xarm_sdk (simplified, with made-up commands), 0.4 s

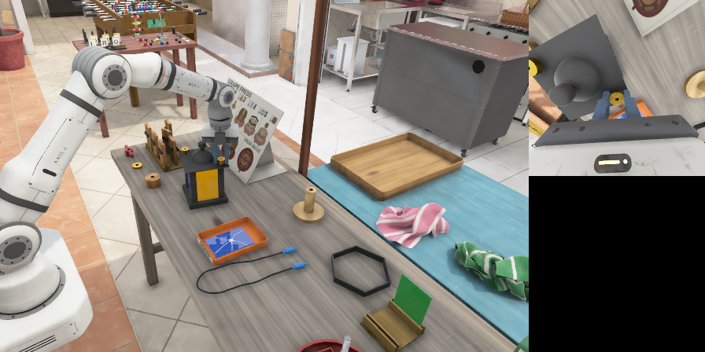R 670 139 170, -1 -1 -100, 82 -57 0, 24. Camera 122 -787 810, 52 66 -55, 80 -60 4
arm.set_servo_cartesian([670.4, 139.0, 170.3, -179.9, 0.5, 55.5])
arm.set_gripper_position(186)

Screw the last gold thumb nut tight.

arm.set_servo_cartesian([670.5, 139.2, 170.9, -180.7, 0.4, 25.3])
arm.set_gripper_position(0)
